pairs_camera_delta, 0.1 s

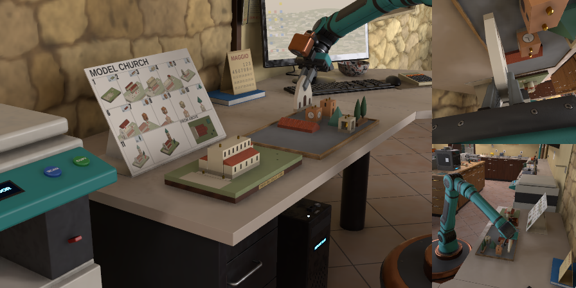R 291 -200 1945, -42 85 -31, 79 18 -59, 14. Camera 535, -1 -95 -31

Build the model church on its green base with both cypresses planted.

position x=-24 y=-11 z=-54 rotation rx=+1.1 ry=+6.8 rz=+1.8 grip=-14
